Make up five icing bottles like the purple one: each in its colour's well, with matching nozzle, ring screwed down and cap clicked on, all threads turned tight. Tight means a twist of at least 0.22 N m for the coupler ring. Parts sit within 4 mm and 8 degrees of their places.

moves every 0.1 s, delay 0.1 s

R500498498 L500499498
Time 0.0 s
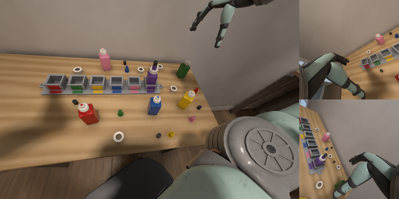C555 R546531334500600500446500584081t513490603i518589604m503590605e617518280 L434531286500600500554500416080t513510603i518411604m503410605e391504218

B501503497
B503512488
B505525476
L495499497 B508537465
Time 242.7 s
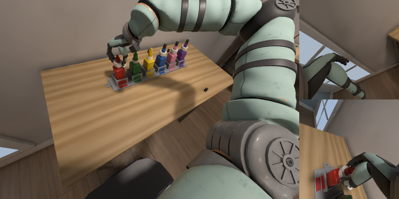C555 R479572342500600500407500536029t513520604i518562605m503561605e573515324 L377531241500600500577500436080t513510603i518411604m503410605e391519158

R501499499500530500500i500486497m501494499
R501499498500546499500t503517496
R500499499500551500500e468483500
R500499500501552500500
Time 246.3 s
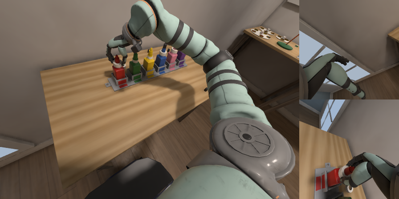C555 R479573342500600500407500536028t513520604i518561605m503560605e568558330 L377531241500600500577500436080t513510603i518411604m503410605e391519158

hold
hold
hold
R501498499500500501500
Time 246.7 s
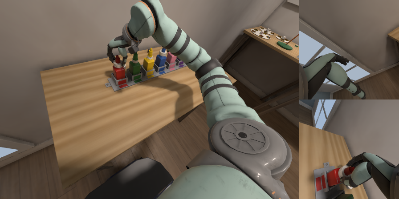C555 R479572342500600500408500538028t513520604i518561605m503560605e567558330 L377531240500600500577500436080t513510603i518411604m503410605e391519158

Rt501511497i499492498m500497499
Rt500502500i500499500m500499500
Rt500499500i500501500m500501500
Rt500499500i500502500m500502500
Rt500499500i500502500m500502500
Rt500498500i500502500m500503500
Rt501497500i500502500
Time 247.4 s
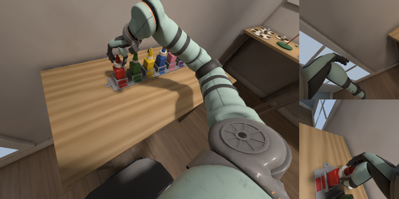C555 R479572342500600500408500538035t513517604i518564605m503563605e568559330 L377531240500600500577500436080t513510603i518411604m503410605e391519158

Ri500501500
Rt500498500
Rm500501500
R501499499500492500500t499495500i499504500m500504500
R501499499500472499500m500505500
R501499500500455499500t500496500
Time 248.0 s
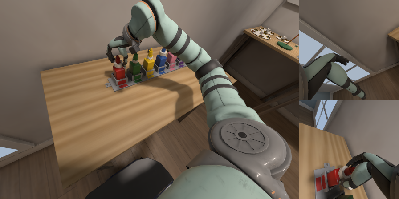C555 R479572342500600500406500534039t513514604i518566605m503565605e568559330 L377531240500600500577500436080t513510603i518411604m503410605e391519158

R501499500500449500500
R501499500500449501500
R501498500500449501500
R500498499500448500500
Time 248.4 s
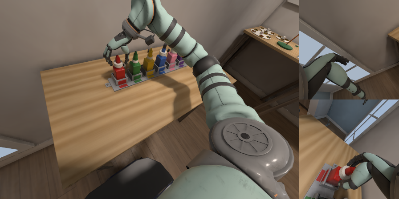C555 R479573342501600500407500463046t513510604i517569605m503569605e563556331 L377531240500600500577500436080t513510603i518411604m503410605e391519158

R500498499501448500500
R500498499501448501500
R501498499500448500500
R501498499501449500500
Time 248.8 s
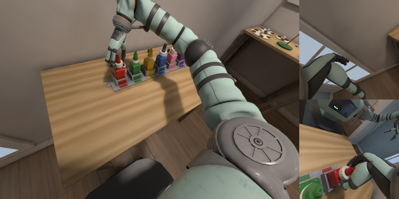C555 R479573342500600499471499404047t513510604i517569605m503569605e543540332 L377531240500600500577500436080t513510603i518411604m503410605e391519157

R501498499501449500500
R501499499501448500500
R500499499501448500500e460461479
R501499499501448500500
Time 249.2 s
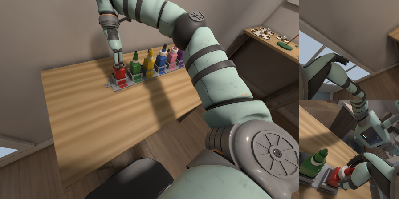C555 R478572342500600499538499407047t513510604i517569605m503569605e531528328 L377531240500600500577500436080t513510603i518411604m503410605e391519157

R502498499501448500500
R503499499500448500500
R503500499500448500500
R502499500501448500500
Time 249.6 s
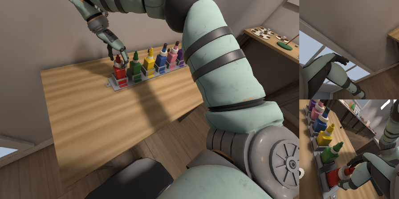C555 R479572342500600500596500471047t513510604i517569605m503569605e522512320 L377530240500600500577500436080t513510603i518411604m503410605e391519158

R501499500501448500500
R501499499500449500500
R501498499500449500500
R501498499500449500500
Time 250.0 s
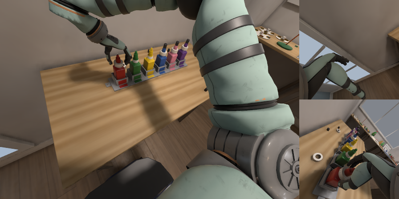C555 R479572342500600500587500549047t513510604i517569605m503569605e529505319 L377530240500600500577500436080t513510603i518411604m503410605e391519158

R502499499500450501500
R502499499499450501500
R502498500500449500500
R501498500500450500500
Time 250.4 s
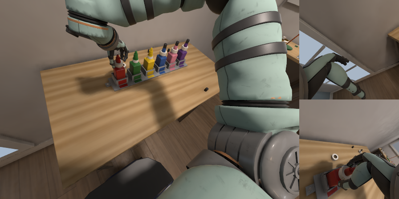C555 R479572342500600500527500596047t513510604i517569605m503569605e545503322 L377530240500600500577500436080t513510603i518411604m503410605e391519158

R501499499499450501500
R502499500499449501500t500502500
R502499501500449501500t500507500i500496500m500498500
R502499500499450501500t500502500i500499500m500499500
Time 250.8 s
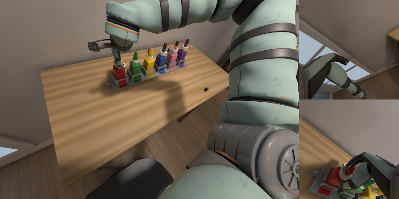C555 R478572341501600500451500587046t513511604i517569605m503569605e565509323 L377530240500600500577500436080t513510603i518411604m503410605e391519158

R502499500499449500500t500504500i500497500m500499500
R501498502500457501500t500499500i500499500m500498500
R500498502499478502500
hold
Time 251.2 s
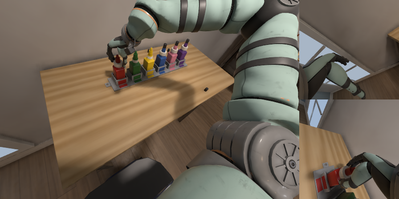C555 R478572341500600501409500541040t513514604i517566605m503568605e572514323 L377530240500600500577500436080t513510603i518411604m503410605e391519158

hold
Rt500504500i500496500m500496500
Ri500495500m500495500
Rt500505500i500495500
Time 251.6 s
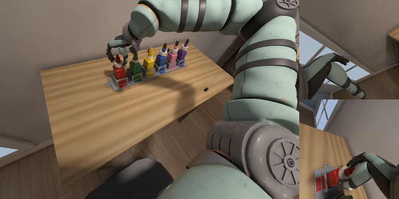C555 R479572342500600500407500536037t513515604i517564605m503564605e573514323 L377530240500600500577500436080t513510603i518411604m503410605e391519158

Rt500504500i500495500m500495500
Rt500501500i501500500m500496500
Rt500499500m500495500
Rt500509498i500493498m500498499
Rt501521495i499486497m500496498
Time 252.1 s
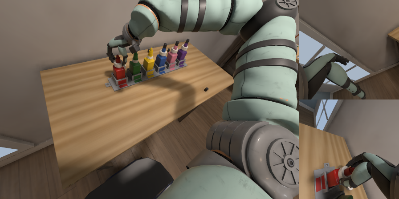C555 R478572342500600500407500536031t513517605i518561605m503559605e573514323 L377530240500600500577500436080t513510603i518411604m503410605e391519158

R502499499500507500500m500496498
R502499499500526499500t502523493i499485496m501494498
R501499499500541499500t503521494
R500499499501547500500t504524492i499482495m501492497
